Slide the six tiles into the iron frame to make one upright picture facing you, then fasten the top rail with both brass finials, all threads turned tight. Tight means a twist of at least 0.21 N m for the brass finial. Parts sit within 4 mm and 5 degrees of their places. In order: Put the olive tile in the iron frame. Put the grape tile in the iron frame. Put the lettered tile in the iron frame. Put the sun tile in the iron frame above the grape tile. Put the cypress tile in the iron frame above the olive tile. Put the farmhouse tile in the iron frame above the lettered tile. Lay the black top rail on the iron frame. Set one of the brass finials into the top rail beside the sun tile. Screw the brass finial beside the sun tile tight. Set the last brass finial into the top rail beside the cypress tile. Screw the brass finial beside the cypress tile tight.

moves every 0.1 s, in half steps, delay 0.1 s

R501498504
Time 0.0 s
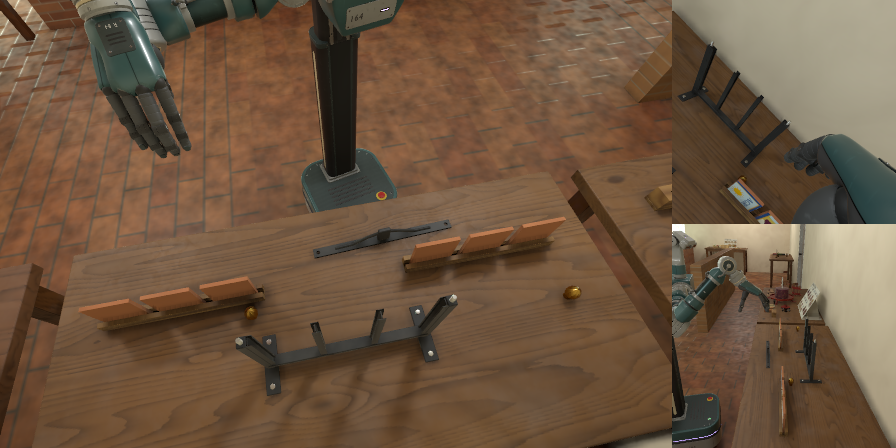C561 R433590349500600500539500408096t515488623i521606624m504606625r487607622l472604602e393598421

R501494504
R500484502e502490500
R502468501e500474500
R503454503e501462498
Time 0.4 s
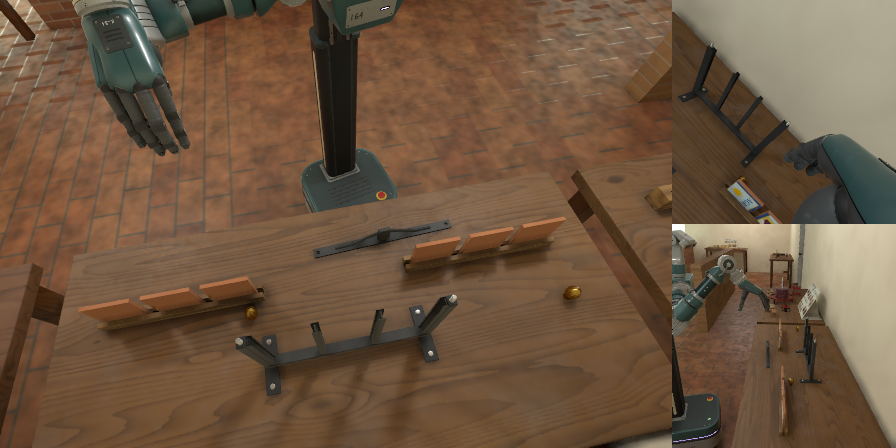C561 R433587349501600500539500408096t515488623i521606624m504606625r487607622l472604602e393595422

R503444503e500450500
R501438504e499440502
R500444502e499448502
R503450503e500454500
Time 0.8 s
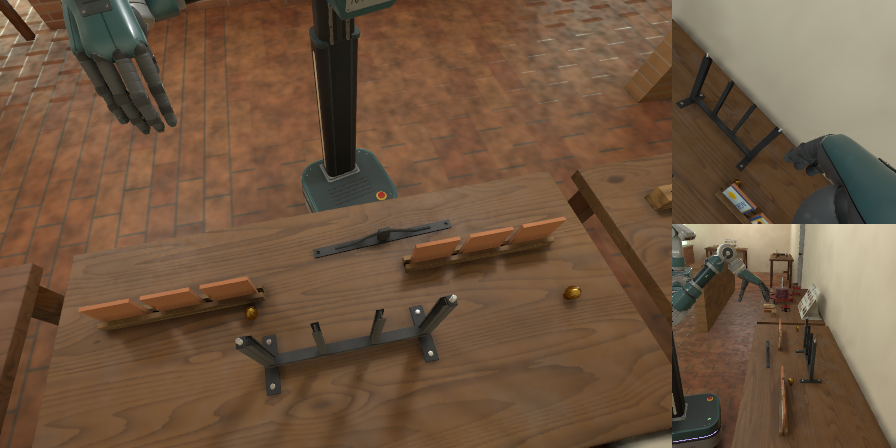C561 R433577349500600500539500408096t515488623i521606624m504606625r487607622l472604602e393586422

R502454501e501460498
R503452503e501460498
R503450503e500458498
R501452504e501460498
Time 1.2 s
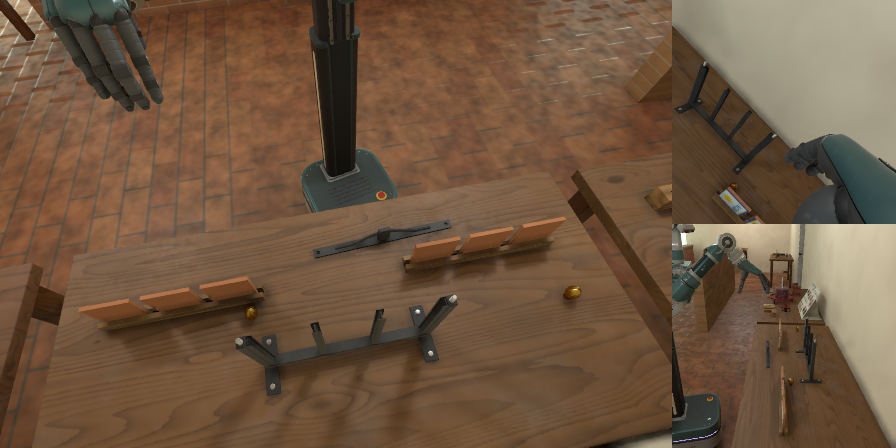C561 R433567349500600500539500408096t515488623i521606624m504606625r487607622l472604602e393573422

R501454504e501462498
R500460502e501470496
R502468501e503480495
Re503494495
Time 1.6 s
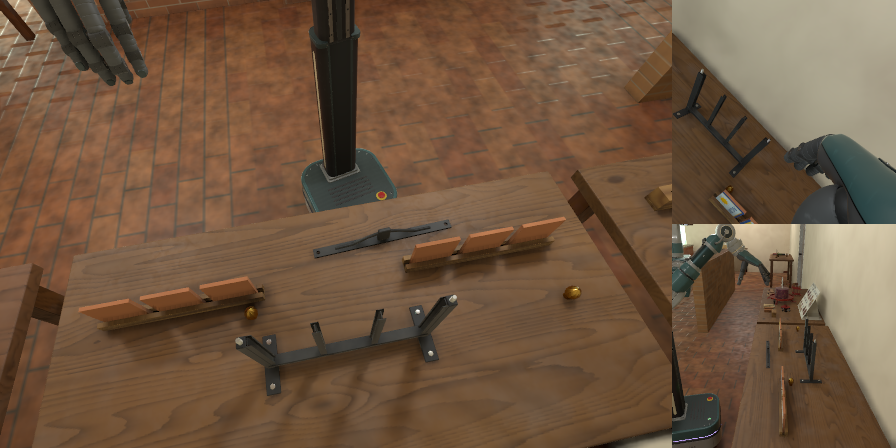C561 R433559349500600500539500408096t515488623i521606624m504606625r487607622l472604602e393567422

R503494503
hold
hold
hold
hold
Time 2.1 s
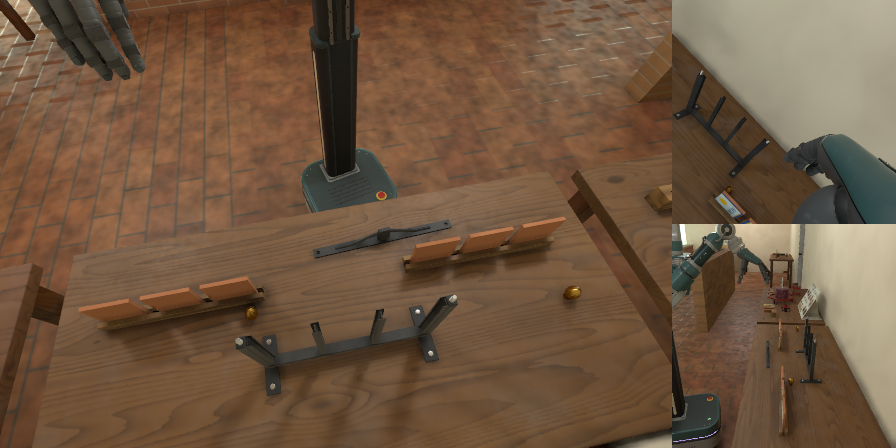C561 R433558349500600500539500408096t515488623i521606624m504606625r487607622l472604602e393566422

hold
Ri501500500m501500500r500484501l500495502
Ri502500500r500456492l502471507
Ri502500500m502500500r502438465l506442491
Rr503453448l507442463
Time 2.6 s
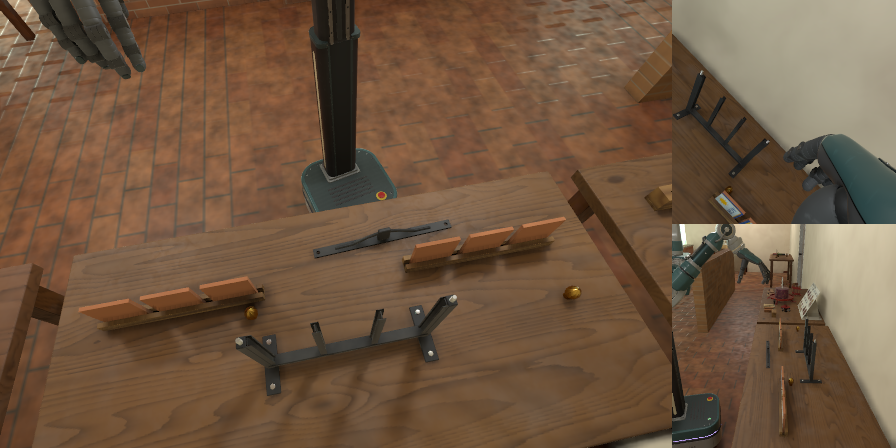C561 R433558349500600500539500408096t515488623i523605624m505606625r488560611l474571608e393566422

Rr502480458l505469455
Rr501497481l501493468
Rl500500490
Rr500500498l501500498
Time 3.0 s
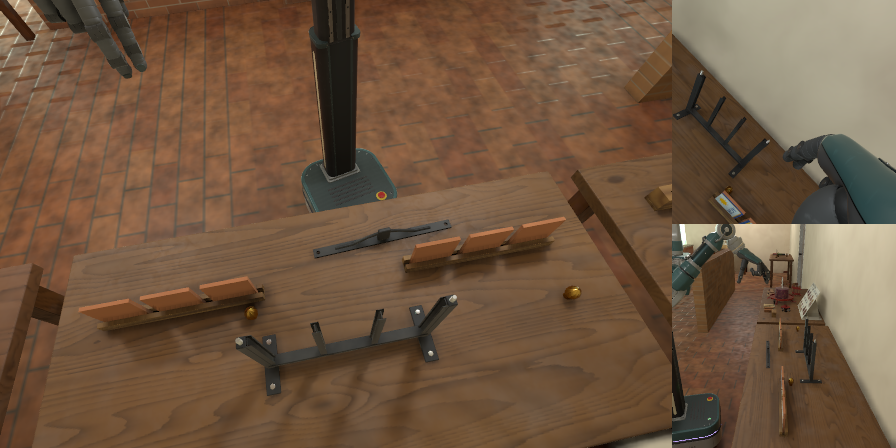C561 R433558349500600500539500408096t515488623i523606624m506606625r490539570l479538562e393566422

R503500503r500500498l501500498
R505506503502502500500r500500498
R508514500503504497500r500500498
R514524497505506497500l500501499
R519534495509508496500r500501499e507524488
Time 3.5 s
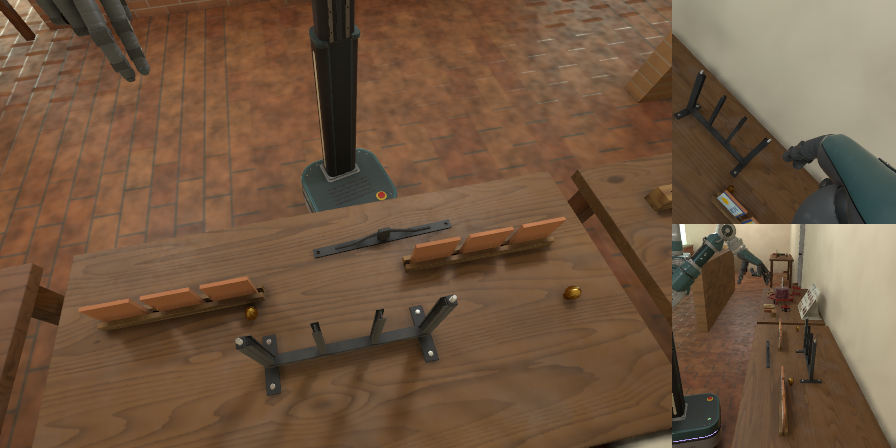C561 R434560348501600501538501407096t515488623i523606624m506606625r490539567l479538560e393567421

R525544494511510495500e511534485
R534552494513510493500e512534483
R542562494515512492500e514536482
R552568494517512492500e519540477
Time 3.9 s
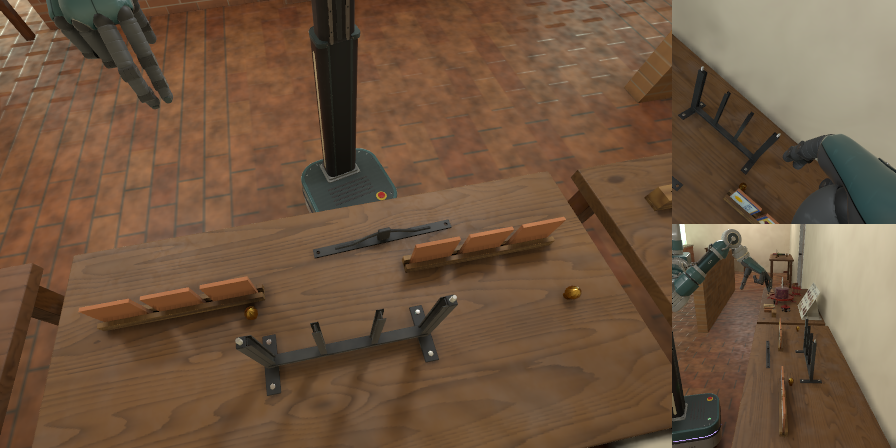C561 R439568347505600508532506406096t515488623i523606624m506606625r490540566l479539560e395571419

R562570494517514494500e524540472
R575574497519514493500e530544468
R584576501519514495500
R596578504518512496500
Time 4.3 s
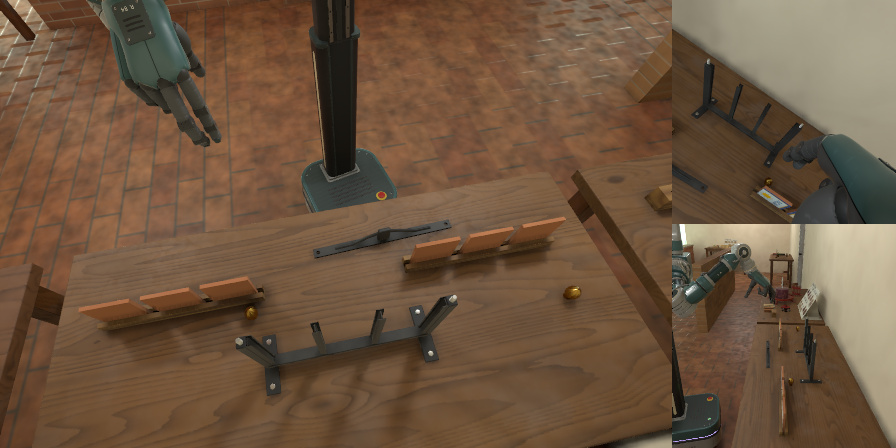C561 R453585346512597522523519404096t515488623i523606624m506606625r490540566l479539560e401581412

R605576510516510498500e539538464
R615574516514510499500e544532461
R623568524513510501500e550528457
R629564531511508502500e557524454
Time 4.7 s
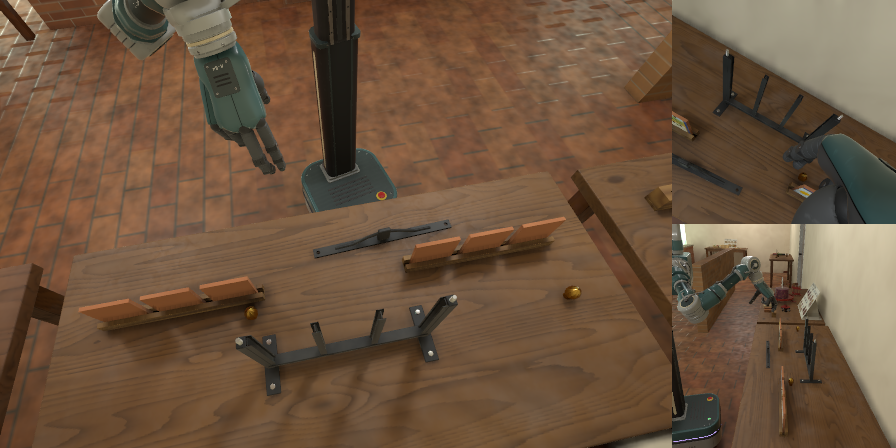C561 R474600348515594532516530406096t515488623i523606624m506606625r490540566l479539560e411589403

R632558539509506504500e561518453
R630552547505506505500e563512454
R628546554501504506500e567506453
R621542560497502507500e568500455
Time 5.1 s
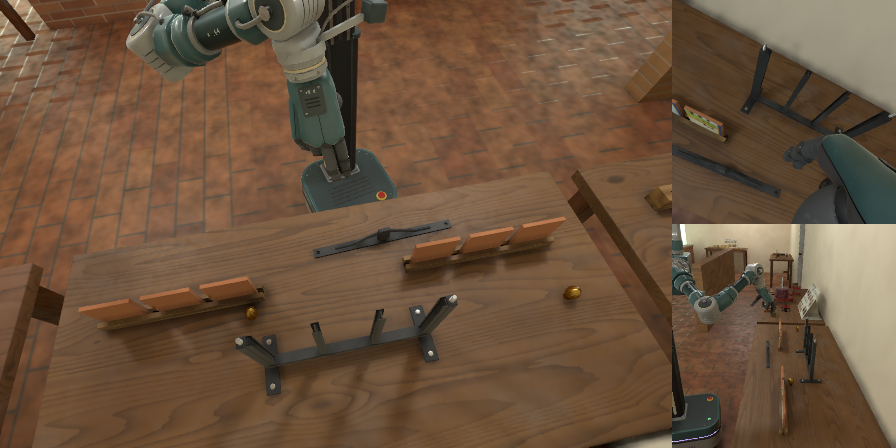C561 R501612356514592537510535407096t515488623i523606624m506606625r490540566l479539560e424592393

R614538566496502507500e570494457
R606534567492502508500e570488459
R595532570489500507500e571482463
R582530569487498507500e568476465
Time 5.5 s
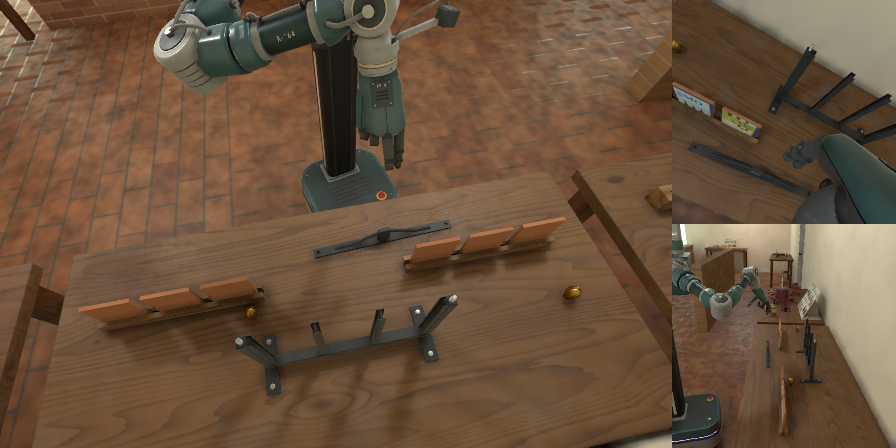C561 R523620368509594533507532406096t515488623i523606624m506606625r490540566l479539560e439589384

R569528568485498506500e567472470
R558526564483498506500e563470473
R547524559482498504500e560468478
R537524553482498504500e557466480
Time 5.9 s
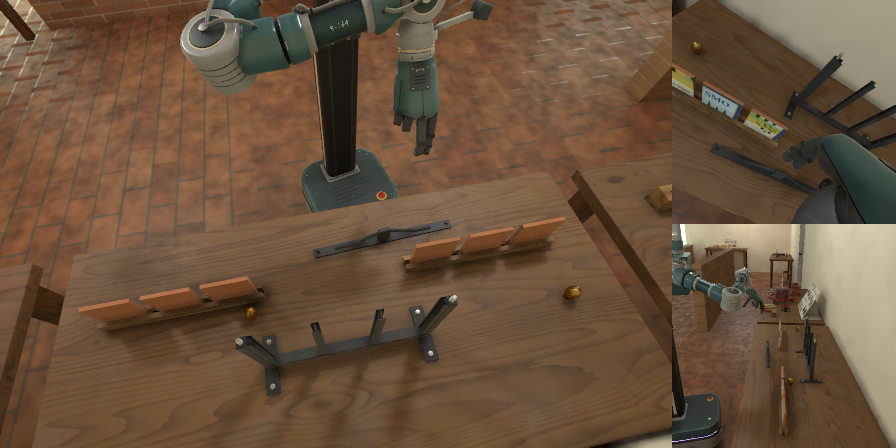C561 R536626380504597522507522403096t515488623i523606624m506606625r490540566l479539560e453583378

R528522547482498504500e552466484
R519520539484498504500e549466489
R514518534486498501500e539468491
R508516527486498501500e533470492
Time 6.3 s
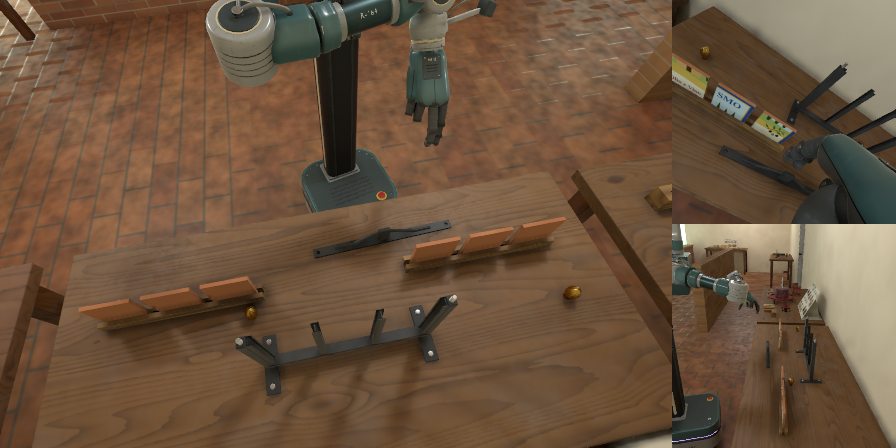C561 R541630388501599512508512401096t515488623i523606624m506606625r490540566l479539560e461578376

R506514523488498501500e534474496
R502510518488498503500e528474496
R501508514492500502500e520482497
R500506510494500501500e514488499
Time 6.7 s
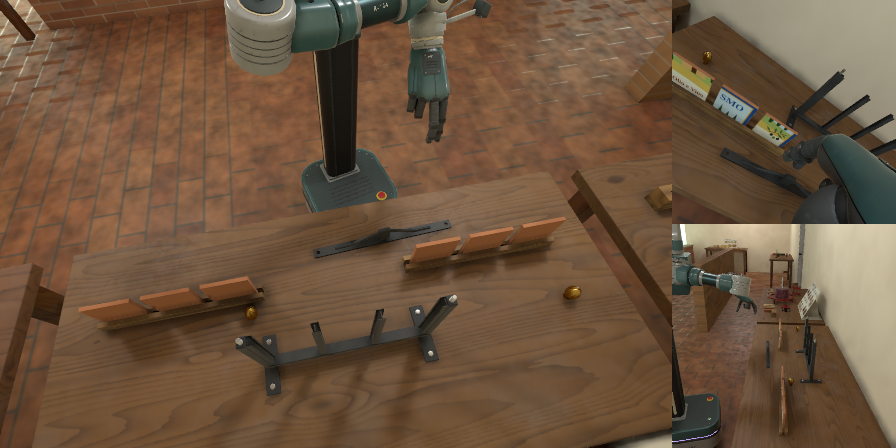C561 R542633392500600503509503400096t515488623i523606624m506606625r490540566l479539560e468573375

R499504506496500501500e506492499
hold
hold
hold
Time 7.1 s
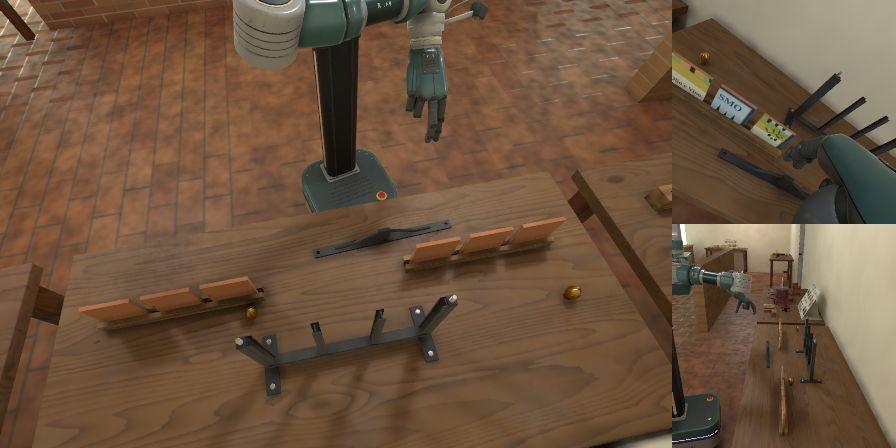C561 R542634392500600500509500400096t515488623i523606624m506606625r490540566l479539560e470571375

hold
hold
R503498505
hold
hold
R501500504
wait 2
B503499501
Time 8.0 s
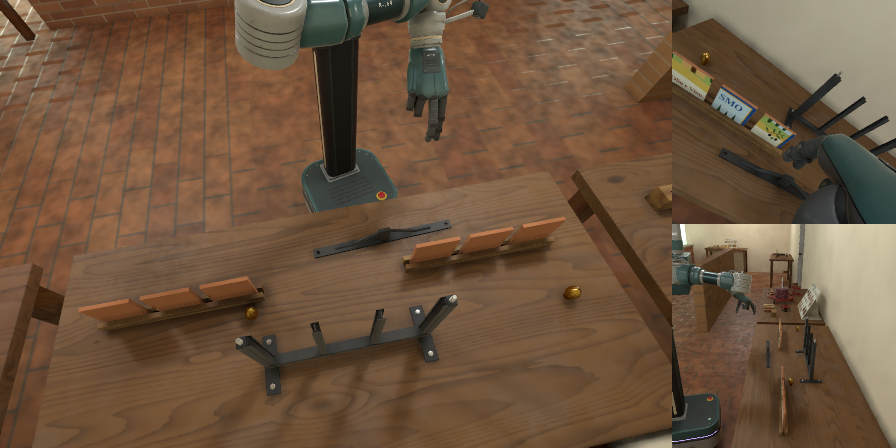C561 R542634393500600500509500400096t515488623i523606624m506606625r490540566l479539560e471571375

B510497503
B520494505
B530490508
B538488510
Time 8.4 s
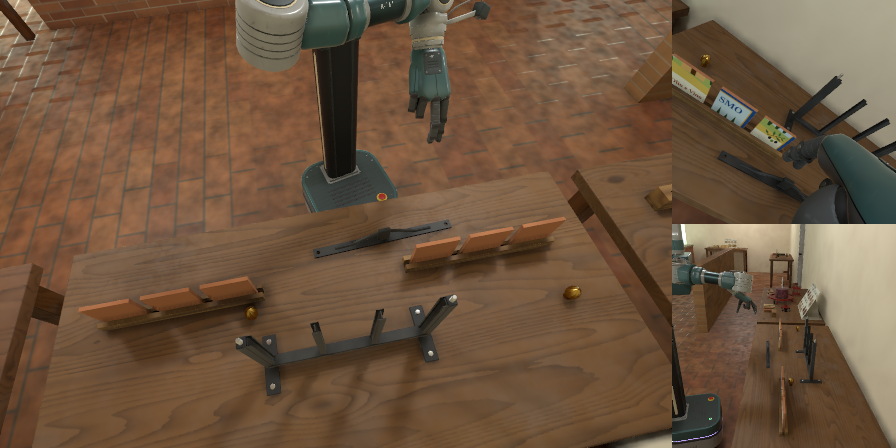C561 R543634390500600500510500400096t515488623i523606624m506606625r490540566l479539560e472571371

B545486512
B549485513
B552484513
B551484513
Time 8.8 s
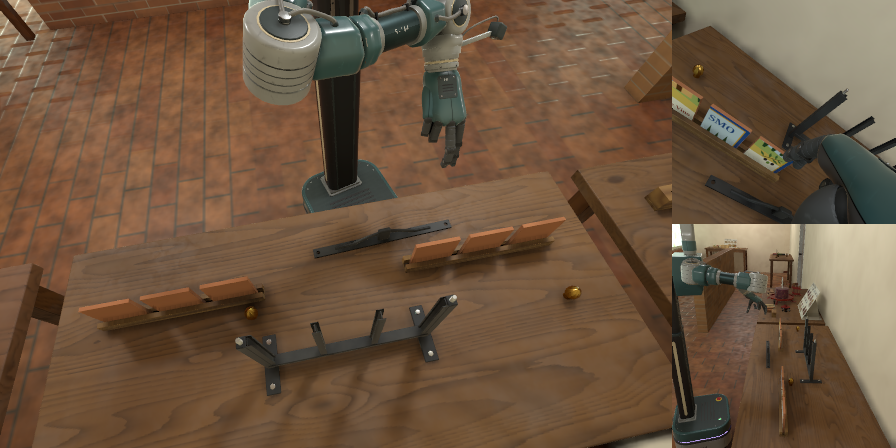C561 R549634370500600500513500401096t515488623i523606624m506606625r490540566l479539560e479571347

B549485513
B544486512
B538488510
B530490508
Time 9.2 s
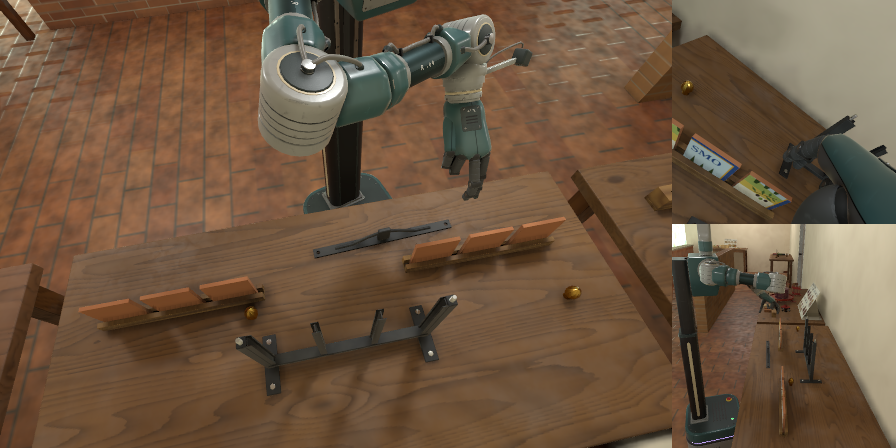C561 R555634352500600500517501401096t515488623i523606624m506606625r490540566l479539560e486571327

B521494506
B510497503
hold
hold
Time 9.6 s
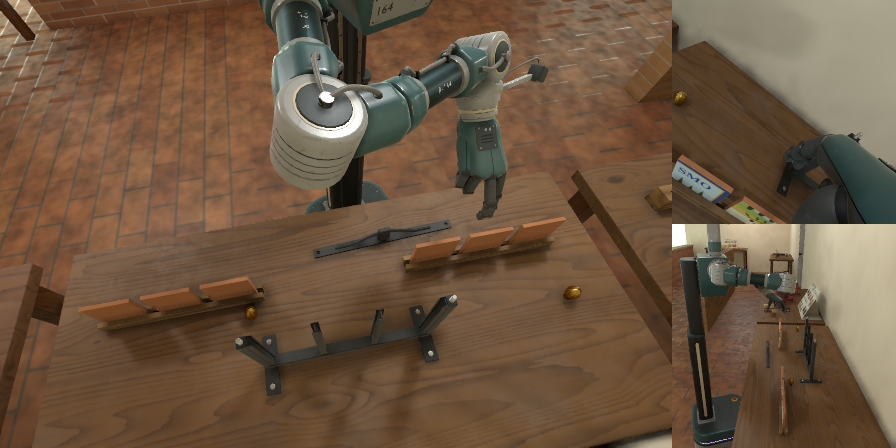C561 R558634345500600501518501402096t515488623i523606624m506606625r490540566l479539560e489571321

hold
hold
hold
hold
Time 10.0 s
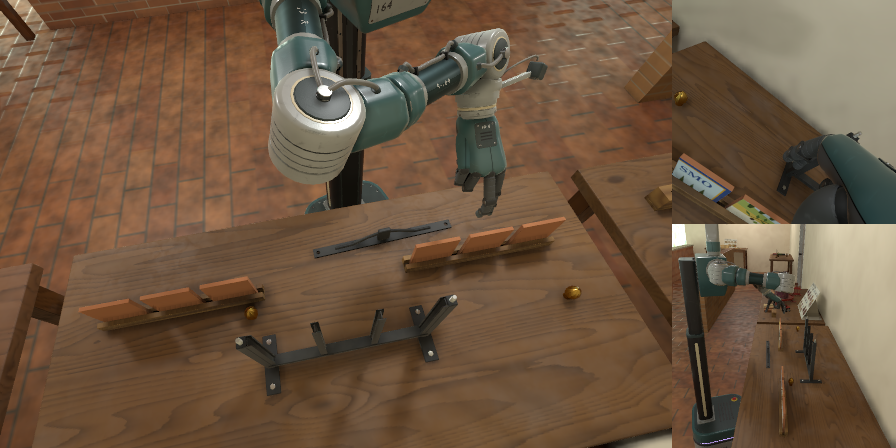C561 R557634346500600500518500402096t515488623i523606624m506606625r490540566l479539560e488571321

hold
hold
R491520490t500504501i500493501m500496500
R484542475t500509501i500488501m500491500
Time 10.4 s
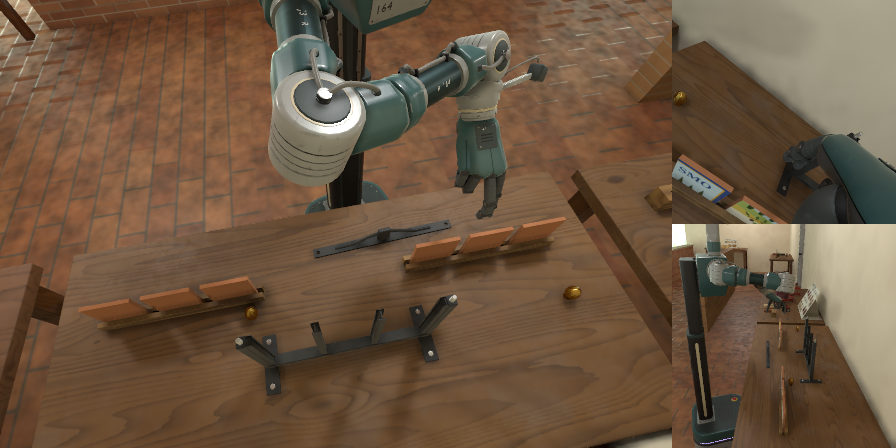C561 R557634345500600500518500402096t515488623i523606624m506606625r490540566l479539560e488571321

R472568461t500511501i500486501m500488500
R470582458t500513500i501488500m500488500e455528502
R473596465t500512500i501489500m500488500
R484600477498500499500t500512500i500489500m500488500
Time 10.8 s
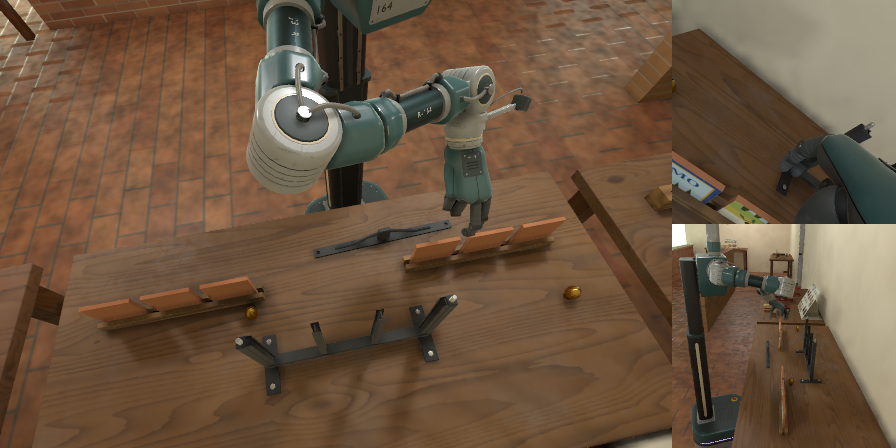C561 R552649337499600501518501402073t515502624i524588626m506592625r490540566l479539560e479578321

R492594492t500513500i500489500m500488500
R498582499t500512500i500488500m500488500e502542510
R500564502t500510500i500495500m500488500e508530508
R501548504t500508500i500495500m500495500e508522506
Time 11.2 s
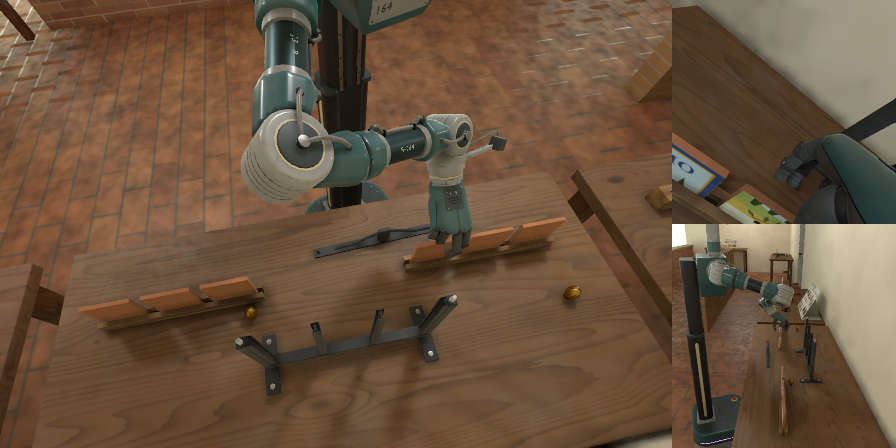C561 R550667335500600500518500402043t515517624i524574626m506576625r490540566l479539560e479587323

R501526504t500502500i500497500m500495500
Rt500503500
R500500502t500505499i500496499m500496499r500500499l500500499
Rt500501500i500499500m500499500l500499500
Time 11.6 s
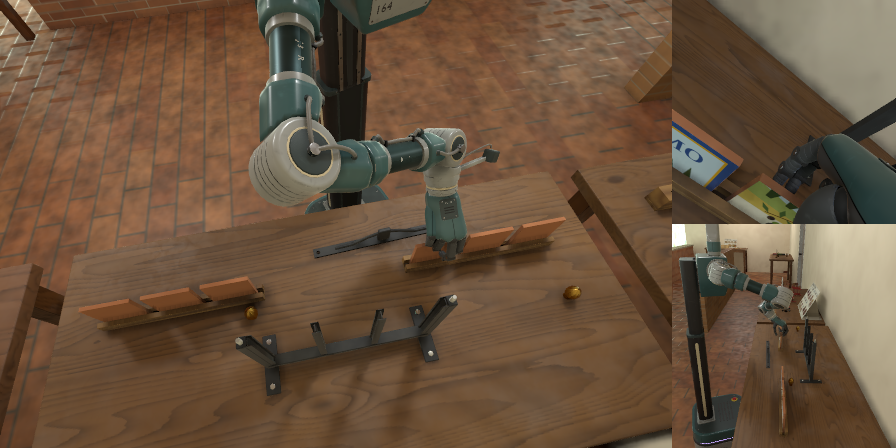C561 R550672335500600500518500402033t515522624i524570626m506570625r490540566l479539560e480589324

Rt499500500i500501500l500499500
Rt500499500
Rt500502500i500498500m500498500
R501498496t500503500l500501500
R500500492t501511498i499494499m500495498r500501498l500501498
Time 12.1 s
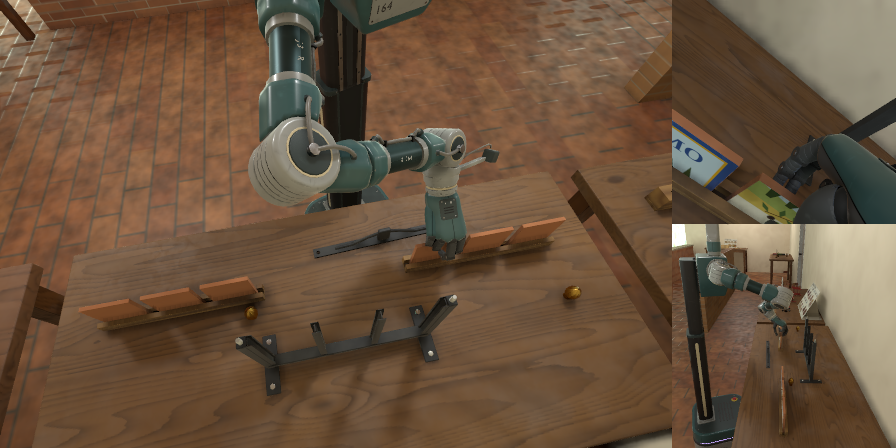C561 R550672335500600500518500402029t515525624i524569625m506568625r490540566l479538560e480589324

Rt500501500i500499500m500499500r500500501l500501500
R500500500r500500501
R500498502l500500501
Ri500501500
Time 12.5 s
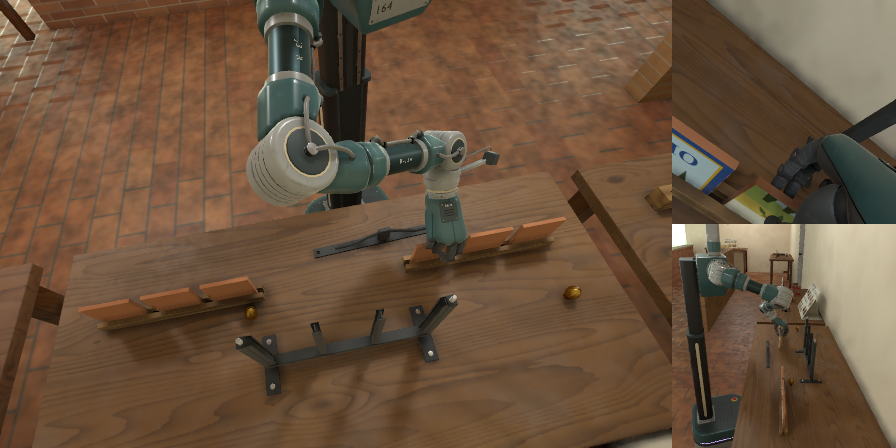C561 R550672333500600500518500402025t515527624i524567625m506567625r490540566l478539559e479588324

Rm500501500
Rt500504500i500495500m500495500
Ri500495500
Rt500504500i500495500m500495500
Rt500504500i500495500m500495500
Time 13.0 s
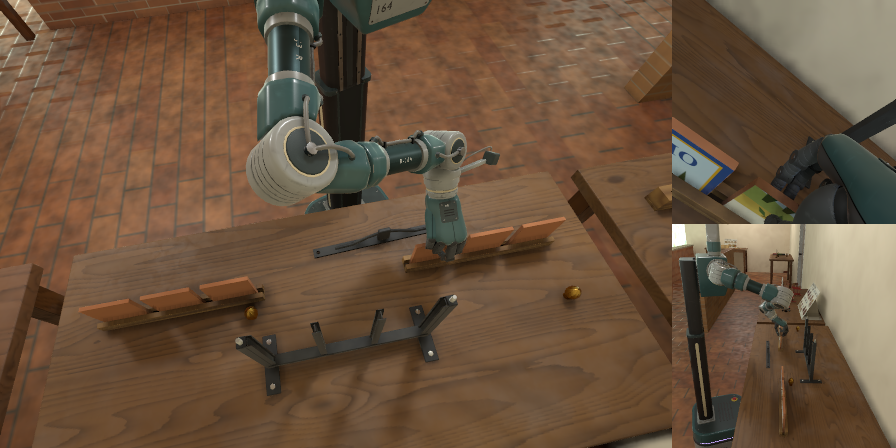C561 R550672333500600500518500402017t515530624i524562625m506562625r490540566l478539559e479588324

Ri500495500m500495500
Rt500503500i500495500m500495500
Rt500504500i500495500m500495500
Rt500504500i500495500m500495500
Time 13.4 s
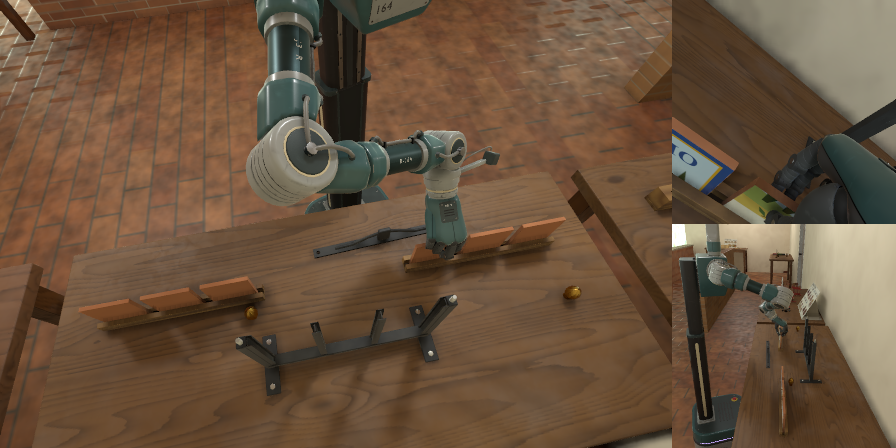C561 R550672333500600500518500402008t515534624i524556626m506556626r490540566l478539559e479588324

Rt500499500i500494500m500499500
Rt500506498i499497498m500497498
Rt501513496i498495497m500495497r500500497l501500498
Rt502520493i498494496m500493496
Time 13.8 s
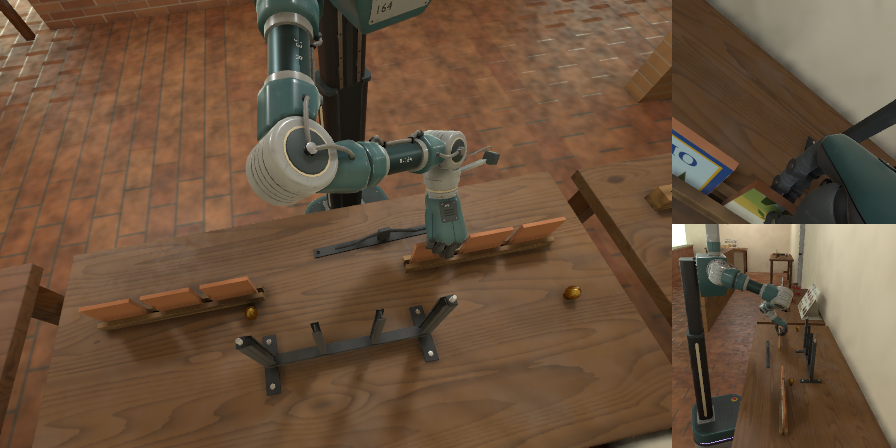C561 R550672333500600500518500402006t515533624i524554626m506554625r490540566l478539559e479588324

R500490502t502518494r500500497l501500497
R500472502i498492497m499492496r500500497
R500450502l500500498
R500434502r500500497l500500498e489462490
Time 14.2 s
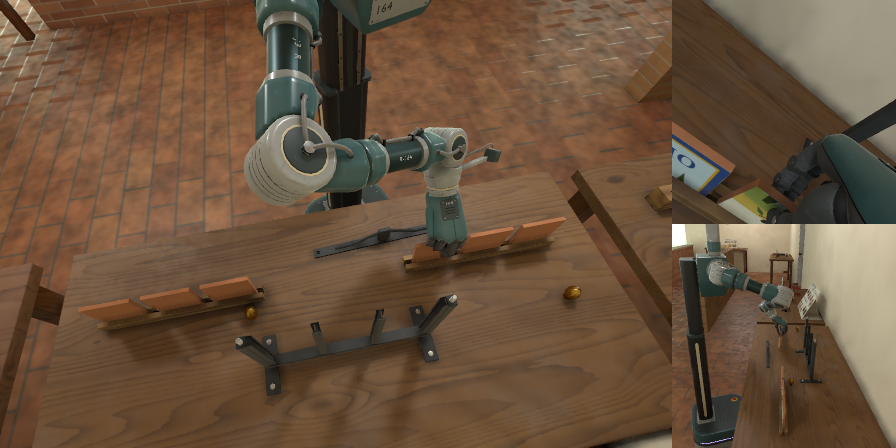C561 R550667333500600500518500402004t515536624i523555625m506555625r490540561l479539556e478586323

R503416503e491450488
R502398501r500500497l500501498e487444489
R498386500e481436490
R491382496r500501498l500501498e471432492
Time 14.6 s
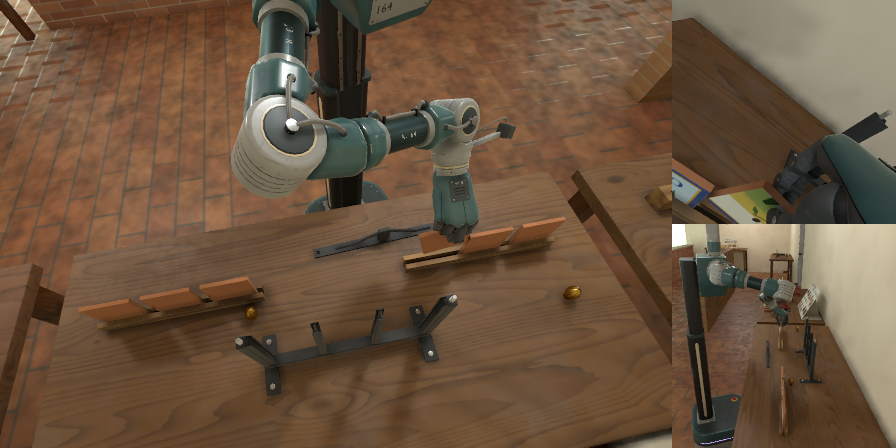C561 R550648333500600500518499402004t515536624i523555625m506555625r491540558l479540553e476575321

R476390487e454430496
R455400476
R435418462r499501499l500501499
R419438453500500502500
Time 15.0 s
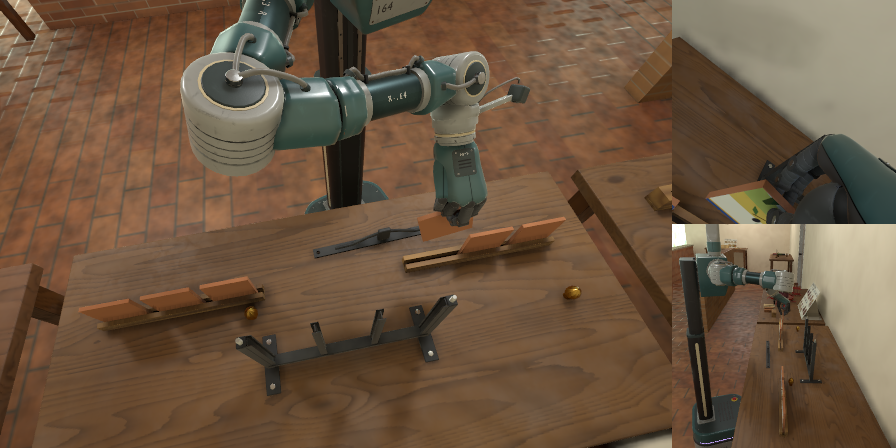C561 R544630329500600499518499402004t515536624i523555625m506555625r491541557l478541552e468565321

R409456447499500502500
R405464446r500501499l500500499e372480551
R405466446499500502500e378484560
R405466446e383492569
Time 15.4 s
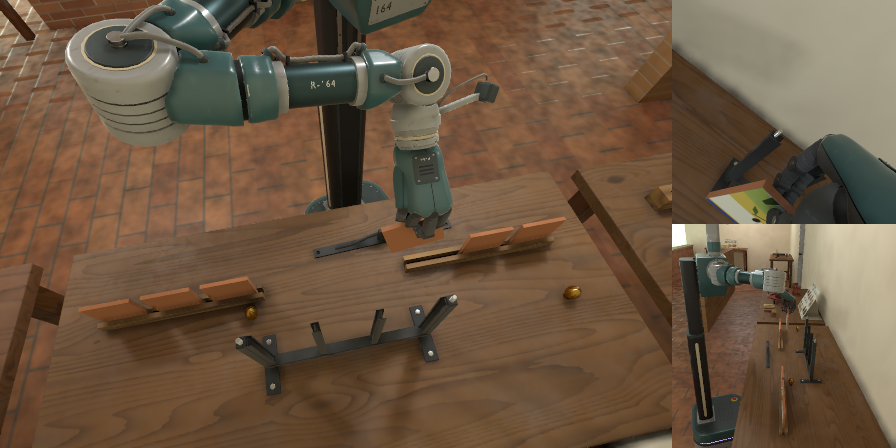C561 R525621318500600499518499402004t515536624i523555625m506555625r490542556l478542551e443559328

R407466446499500502500e390502573
R405466444
R405466444
R405466444498502500500
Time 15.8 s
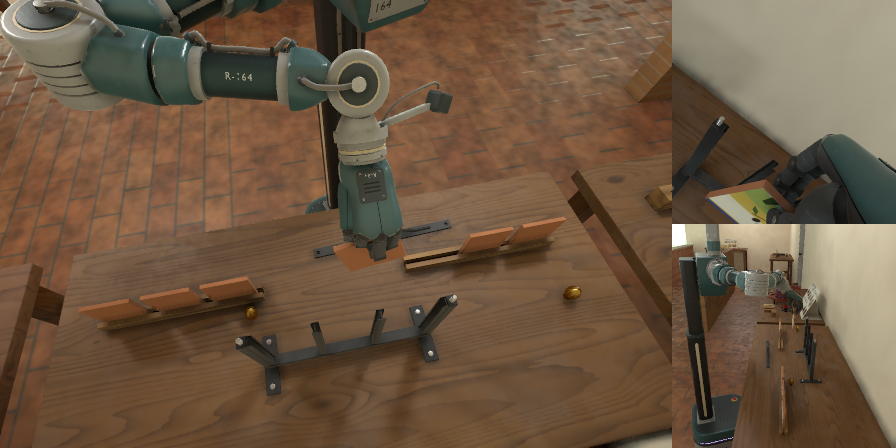C561 R506615307499600499518499402004t515536624i523555625m506555625r490542556l478542551e422559342

R407466446
R407464446497500503500
R411468447
R421474451
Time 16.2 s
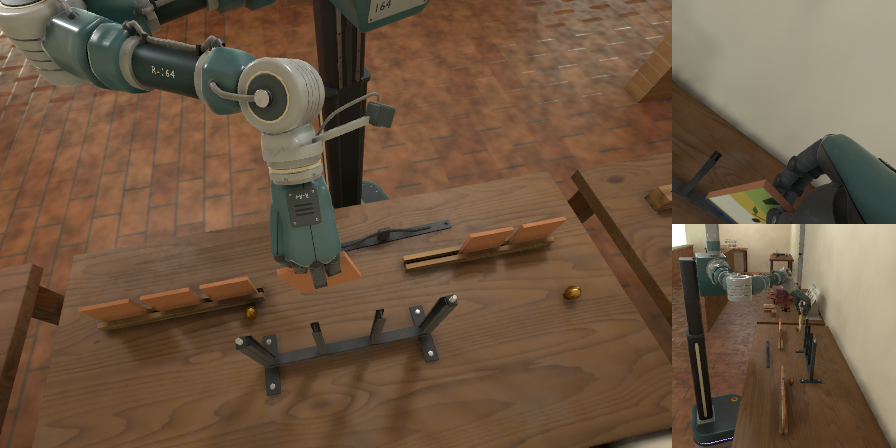C561 R486608295498600497518498402004t515536624i523555625m506555625r490542556l478542551e409561356

R439490453
R459506450
R478520450
R493526454
